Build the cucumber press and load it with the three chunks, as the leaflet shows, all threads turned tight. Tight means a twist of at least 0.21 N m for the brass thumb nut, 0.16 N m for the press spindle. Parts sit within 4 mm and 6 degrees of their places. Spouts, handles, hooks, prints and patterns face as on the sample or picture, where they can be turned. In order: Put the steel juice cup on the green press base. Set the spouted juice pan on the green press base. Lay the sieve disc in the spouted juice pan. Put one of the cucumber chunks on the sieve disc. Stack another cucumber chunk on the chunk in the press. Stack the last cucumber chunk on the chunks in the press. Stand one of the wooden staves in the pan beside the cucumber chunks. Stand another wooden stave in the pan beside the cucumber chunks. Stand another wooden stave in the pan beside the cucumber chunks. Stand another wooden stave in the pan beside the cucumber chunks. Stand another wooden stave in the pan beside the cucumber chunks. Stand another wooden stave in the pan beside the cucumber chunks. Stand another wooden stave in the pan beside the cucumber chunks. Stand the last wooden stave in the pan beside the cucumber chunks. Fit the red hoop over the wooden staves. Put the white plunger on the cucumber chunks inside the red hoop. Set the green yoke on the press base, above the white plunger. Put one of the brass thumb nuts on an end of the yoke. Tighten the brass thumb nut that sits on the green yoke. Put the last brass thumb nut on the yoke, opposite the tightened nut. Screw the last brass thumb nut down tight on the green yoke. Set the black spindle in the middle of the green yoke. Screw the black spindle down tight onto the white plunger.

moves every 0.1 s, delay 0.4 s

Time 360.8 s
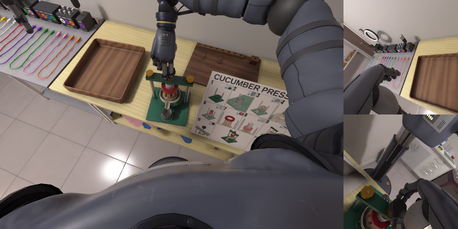C566 R499603338500600500473500404039t515520624i524574625m507574625r490540563l479539557e574547329 L409555341500600500545500411096t515512623i521394624m504394625r487393622l472396602e371539262 E488566

R500500500500551501500e529474484
R500501500500542500500
R500501500500536500500r499501499l500501499
R500500500500533500500
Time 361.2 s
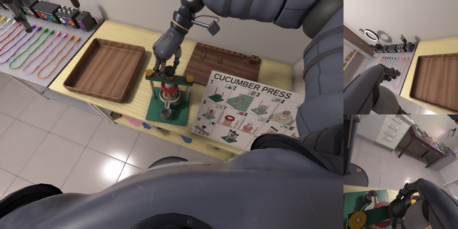C566 R498603338501600500412501453039t515520624i524573625m506573625r491540559l479539554e592544322 L409555341500600500545500411096t515512623i521394624m504394625r487393622l472396602e371538263 E488566

R500501500500532500500e500479497
R500501500500532500500r500501499l500501499
R500501500500532500500
R500501500500536500500
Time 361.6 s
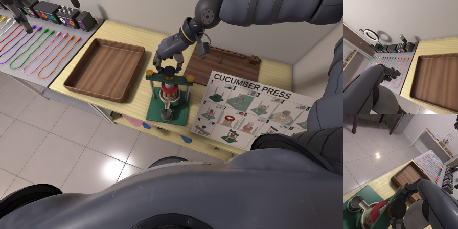C566 R498603339500600500401500512039t515519624i524573625m506573625r490540558l479540552e597533319 L409554341500600500545500411096t515512623i521394624m504394625r487393622l472396602e371538263 E488566

R500501500500541500500t503523495r500502499l500501499
R500501500500546500500e474504514
R500501500500551500500
R500501501500555500500
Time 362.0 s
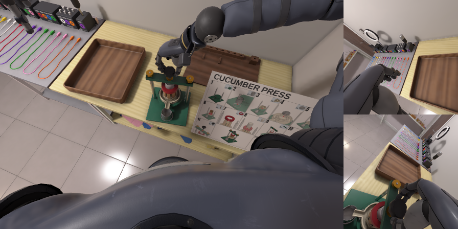C566 R499604338501600500416500555039t515520624i524573625m506573625r490541557l478541551e595531319 L409555341500600500545500411096t515512623i521394624m504394625r487393622l472396602e371539263 E488566

R500501501500557500500e444504518
R500501501500558499500
R500501500500558499500e444499510
R500501500500553499500e451485504
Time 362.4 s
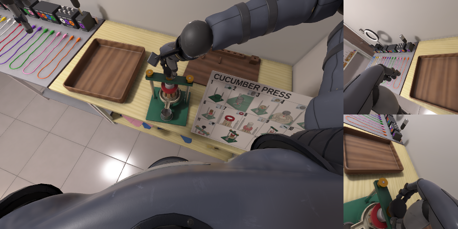C566 R498603338499600500470500595039t515520624i524573625m506573625r490543556l478542550e581533326 L409554341500600500545500411096t515512623i521394624m504394625r487393622l472396602e371538263 E488566

R500500500500532499500
R500500500499512499500e487493499
hold
hold
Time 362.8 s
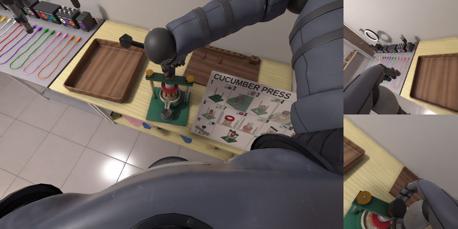C566 R499604338499600501550500587039t515519625i524573625m506573625r490543556l478542550e560532330 L409555341500600500545500411096t515512623i521394624m504394625r487393622l472396602e371538263 E488566

Rt503516497i499493499m500493498
R500500500500499499500t500505500i500498500m500498500
R500500500500498500500t500499500i500501500m500501500
R500500500500494500500t500498500i500502500m500502500
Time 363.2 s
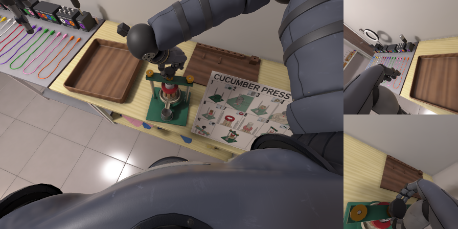C566 R498604338499600500565500576039t515519625i524573625m506573625r490543556l478542550e557530330 L409555341500600500545500411096t515512623i521394624m504394625r487393622l472396602e371539263 E488566

R500501501500475500500t500497500i500503500m500503500
R500501501500455500500t500496500i500504500m500504500e534491495
R501500500500445500500t500496500i500504500m500505500r500497503l500499501
R501499499500444500500i500503500r500498506l501498505e553493489
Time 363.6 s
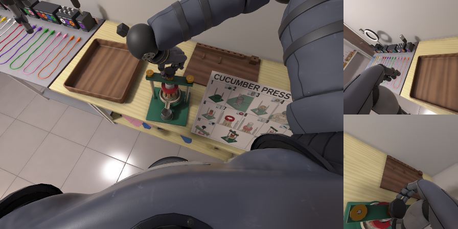C566 R499604338500600500563500577042t515518625i524575626m506574626r490543556l478542550e557529330 L409555341500600500545500411096t515512623i521394624m504394625r487393622l472396602e371539263 E488566

R501499499500443500500r500499505l500498504
R500499499500443500500r500500503l501499506e551498482
R500500499500447501500t500500499r500500502
R499500500499451501500r500500502l501500504e527489484
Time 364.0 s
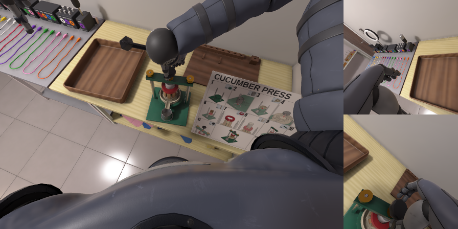C566 R499604339500600500515500599050t515514625i524579626m506579626r490542557l478542551e569527328 L409555341500600500545500411096t515512623i521394624m504394625r487393622l472396602e371539263 E488566

R500500500500458501500r500500502l500500502e511480488
R499498501500467501500r500500502
R499498501500473501500r500500502
R500499501500475500500e502500499
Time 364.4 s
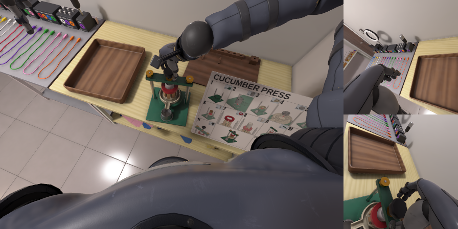C566 R498604338501600500439501579053t515513625i524580626m506581626r490541562l479539557e589526321 L409555341500600500545500411096t515512623i521394624m504394625r487393622l472396602e371539263 E488566

R500500501500474500500r500500501e509523503
R500501500500472500500e512542506
R501500500500469500500e511547506
R501500500500467501500e502546507
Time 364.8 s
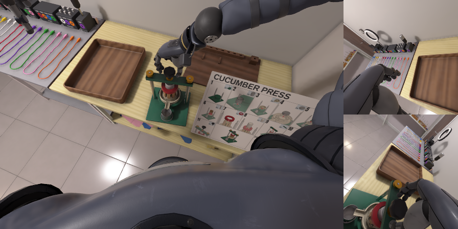C566 R498604338500600500406500534052t515513624i524580626m506581626r490541565l479539559e591519318 L409555341500600500545500411096t515512623i521394624m504394625r487393622l472396602e371539263 E488566

R500500500500461500500e491544510
R500500499500452500500
R500500499500445500500
R499500500500442500500t500501501i500499500m501499500e455508518
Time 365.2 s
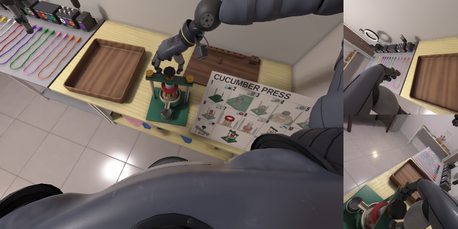C566 R498604338501600500400501492052t515513624i524580626m506581626r490541566l479539559e594537320 L409555341500600500545500411096t515512623i521394624m504394625r487393622l472396602e371539263 E488566

R499500500500442500500t500510501i500490500m501490500
R500499500501443499500t500504500i500498499m500498499e450498513
R500499500501458499500t500511498i499495499m500495498r500500498l500500499
R500499500501481499500t501518497i499493499m499494498r500500497l500500497
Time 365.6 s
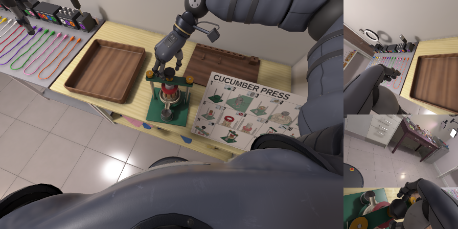C566 R498605338500600500422500437052t515513624i524580626m506581626r490541566l479539559e586548325 L409556341500600500545500411096t515512623i521394624m504394625r487393622l472396602e371539263 E488566

Rt501522495i499490499m500491498l501500497
R501500499501501499500r500500497
R501500499501502499500t501522495i499489498m500491498r500500497l501501498
R500500499501502499500l500500498
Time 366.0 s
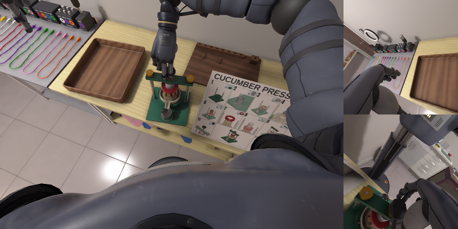C566 R498603338499600500490500401041t516518624i523575625m506575624r490541565l479539559e567547330 L409554341500600500545500411096t515512623i521394624m504394625r487393622l472396602e371538263 E488566

R500500499501516500500r500500497l500500498
R500500499501538500500l500500498e534498493
R501501500500552500500r500501497l500501498
R501501500500556500500e548496485
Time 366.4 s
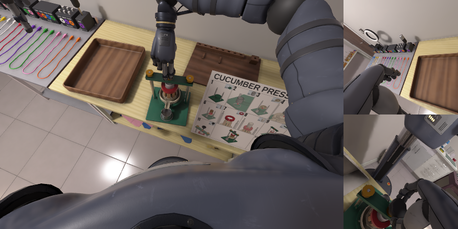C566 R498603338500600500489500401039t515519624i524574625m506573624r490540561l479540555e567547330 L409554341500600500545500411096t515512623i521394624m504394625r487393622l472396602e371538263 E488566

R500501500500557500500
R500501500501558500500r499501499l500501499e542483481
R500500500501552500500e530474484
R500501500500542501500
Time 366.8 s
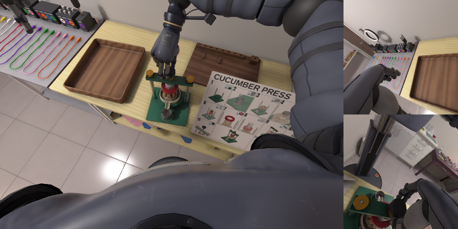C566 R498604338500600500438500421039t515519624i524573625m506573625r491541558l479540553e583547326 L409555341500600500545500411096t515512623i521394624m504394625r487393622l472396602e371539263 E488566

R500501500500535501500r500501499l500500499e509476492
R500501500500533500500
R500501500500532499500e498475497
R500501500500531500500
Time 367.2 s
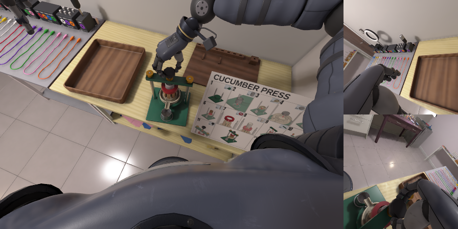C566 R498604338501600500402501480039t515519624i524573625m506573625r490542557l478541552e594541321 L409555341500600500545500411096t515512623i521394624m504394625r487393622l472396602e370539263 E488566

R500501500500531500500
R500501500500534500500
R500501500500540500500t504522495
R500501500500545500500e475506514
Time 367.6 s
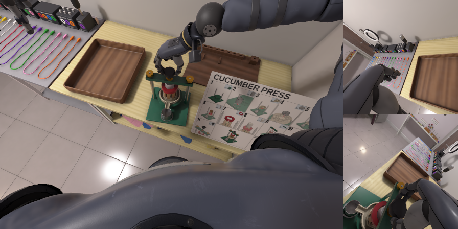C566 R498604339500600500404500529039t515519624i524573625m506573625r490543556l478541551e596531319 L409555341500600500545500411096t515512623i521394624m504394625r487393622l472396602e371539263 E488566

R500501500500551500500
R500501500500555499500e451501520
R500501501500557499500
R500500501500558499500e444506515
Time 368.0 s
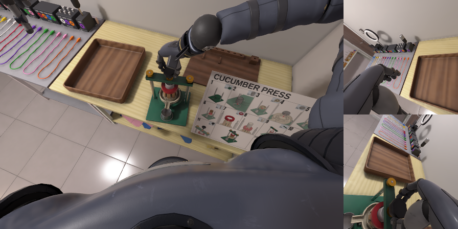C566 R498604338500600500436500577039t515519624i524573625m506573625r490543556l478541551e591532322 L409555341500600500545500411096t515512623i521394624m504394625r487393622l472396602e371538263 E488566

R500501500499558499500e445501510
R500501500499554499500e449486504
R500500500500534499500e467484500
R500500500500514499500
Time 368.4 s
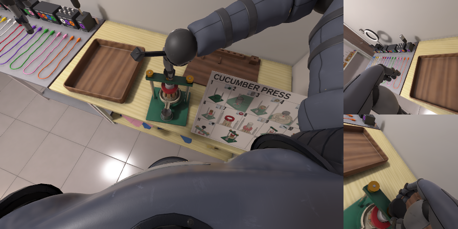C566 R499604339499600500509500600039t515519624i524573625m506573625r490543556l478541551e570534329 L409555341500600500545500411096t515512623i521394624m504394625r487393622l472396602e371539263 E488566

hold
hold
R500500501500499500500t502517496i499492498m500493498
R500500501500498500500t500506499i500497499m500498499
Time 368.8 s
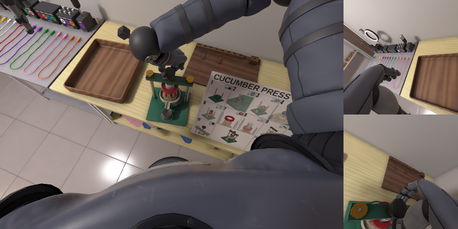C566 R499604338500600501564499577039t515519624i524573625m506573625r490543556l478541551e557530330 L409555341500600500545500411096t515512623i521394624m504394625r487393622l472396602e371539263 E488566

R500500501500498500500t500499500i500501500m500501500
R500500501499494500500t500498500i500502500m500502500
R500500500499475500500t500497500i500504500m500503500
R500500500500456500500t500497500i500505500m500504500e532489495
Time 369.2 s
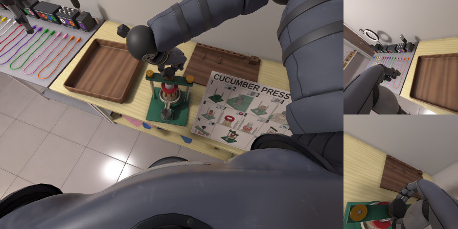C566 R499604338500600501565500576039t516519624i524573625m506573625r490543556l478541551e557530330 L409555341500600500545500411096t515512623i521394624m504394625r487393622l472396602e371539263 E488566

R501500499500446500500t500496500i500504500m500504500r500500503l500499504
R501499499500443500500t500498500r500499504l500499503e551492488
R501500499500443500500m500502500r500498507l501498506
R500500500500444501500r500499504l501500503e551498482
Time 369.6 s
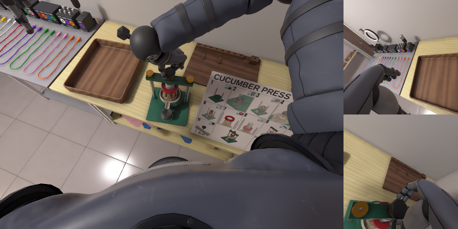C566 R499605338500600500544500590046t515516624i524577625m506576625r490543556l478541551e564528329 L409555341500600500545500411096t515512623i521394624m504394625r487393622l472396602e371539262 E488566

R500500500500447501500r500501503l500500503
R500500500500450500500r500500502l500500502e527487484
R499499500500458501500r500500502e510479488
R499498500500468501500
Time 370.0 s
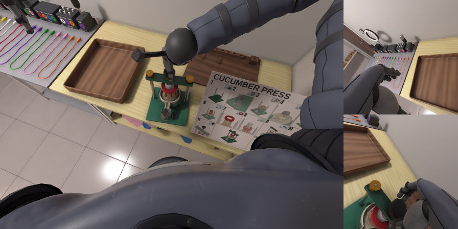C566 R498605339501600500474500597051t515513624i524580625m506579625r490541560l478540555e579526325 L409555341500600500545500411096t515512623i521394624m504394625r487393622l472396602e371539263 E488566

R499499501499474501500r500499501l501500501e497487497
R499500501500475500500r500499501e503502500
R500500501500475500500r500499501e510523503
R501500500500472500500e514541505
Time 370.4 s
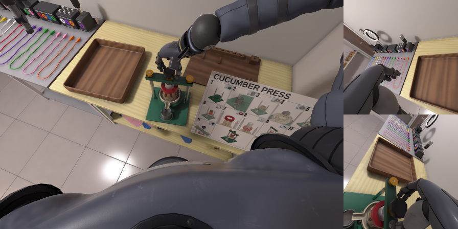C566 R498605338501600500417501555052t515513624i524580625m506580625r490541564l478540558e590521319 L409555341500600500545500411096t515512623i521394624m504394625r487393622l472396602e371539263 E488566

R501500500500469500500e511547506
R501500500500468500500e503548507
R500500499500462500500e493546509
R500500500500452500500
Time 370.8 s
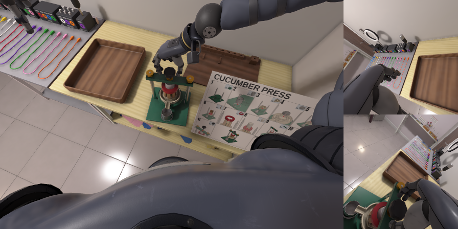C566 R498604338501600500401501517052t515513624i524580625m506580625r490540566l479540559e594527319 L409555341500600500545500411096t515512623i521394624m504394625r487393622l472396602e371539263 E488566

R499500500500445500500
R499500500500443500500
R499500499500443500500t500509500i500492500m500492500
R500500499500443500500t500503500i500499500m500499500e448500514
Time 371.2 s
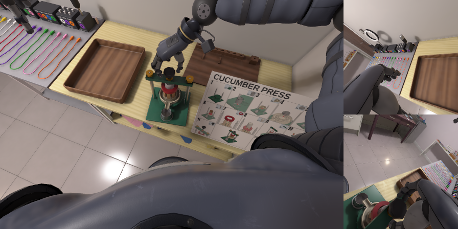C566 R498604338501600500406501465052t515513624i524580625m506580625r490540566l479540559e591545323 L409555341500600500545500411096t515512623i521394624m504394625r487393622l472396602e371539263 E488566

R500500499500456499500t500509499i500496500m500497500r500500499l500500499
R500499500501478499500t501516497i499494499m500495499r500500497l500500497
Rt501522496i499491499m500491498
R501500499501501499500r500500497l501500497
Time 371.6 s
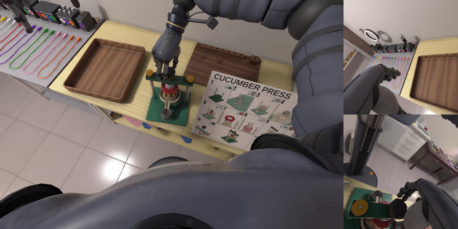C566 R498604338499600500462499407044t515517625i524576625m506576625r490540566l479540559e572549329 L409554341500600500545500411096t515512623i521394624m504394625r487393622l472396602e371538263 E488566

R500500499501502499500t501522495i499489498m500491498r500500497
R500500499501502499500l501501498
R500500499501514499500r500500497l500500498
R500500499501536499500l500500498e533499493
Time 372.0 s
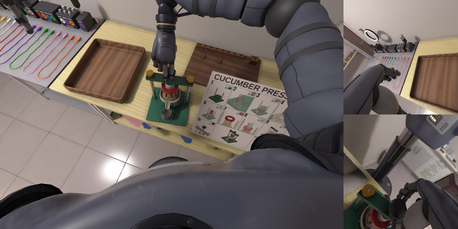C566 R498604338499600499491499400040t516519624i523574625m506574624r490540563l479540557e567549330 L409555341500600500545500411096t515512623i521394624m504394625r487393622l472396602e371539262 E488566

R500500499501551500500r500501497l500500498
R500500499501556500500e549495485
R500500500501557500500
R500501500501558500500r499501499l500501499e542483482 Le500499499
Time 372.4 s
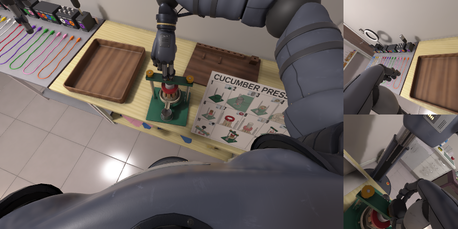C566 R499604338500600499476499403039t516519624i524573625m506573625r490540560l479540554e573549329 L409555341500600500545500411096t515512623i521394624m504394625r487393622l472396602e371539262 E488566

R500500500501553500500e531474484
R500500500500543500500
R500501500500537501500t503522495r500501499l500501499
R500500500500534500500
